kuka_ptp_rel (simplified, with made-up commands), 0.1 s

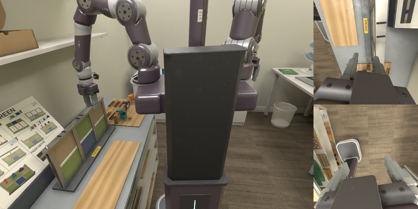R joints 35 16 21 124 0 19 -35, 296 -356 333, 0 0 -100, 0 -100 0, 94. L joints 73 12 50 98 -1 20 83, 149 491 277, 0 0 -100, 41 91 0, 40. Torso joints 919. Base. Camera -637 115 683, 88 4 -47, 2 -100 -5

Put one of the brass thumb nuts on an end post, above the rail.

R: PTP_REL {A1 0.05, A2 0.01, A3 0.00, A4 -0.01, A5 0.03, A6 0.00, A7 -0.08}
L: PTP_REL {A1 -4.51, A2 1.40, A3 1.42, A4 -0.25, A5 1.47, A6 -2.66, A7 -1.84}
